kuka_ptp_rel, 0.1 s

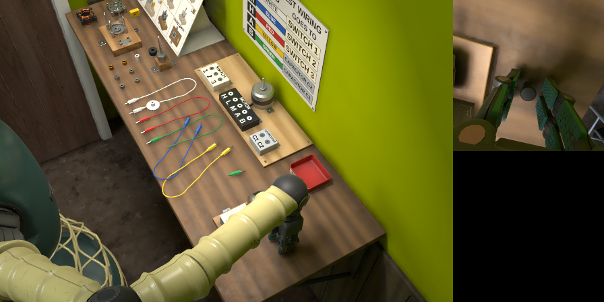R joints 135 45 38 95 -60 -74 20, 775 -368 26, -1 0 -100, 19 -98 0, 36. Torso joints 400. Camera 473 -914 1246, 17 57 -80, 95 -31 -2

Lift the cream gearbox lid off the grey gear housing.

PTP_REL {A1 0.22, A2 -0.05, A3 0.02, A4 -0.06, A5 0.16, A6 -0.20, A7 -0.06}
GRIP(36.2)
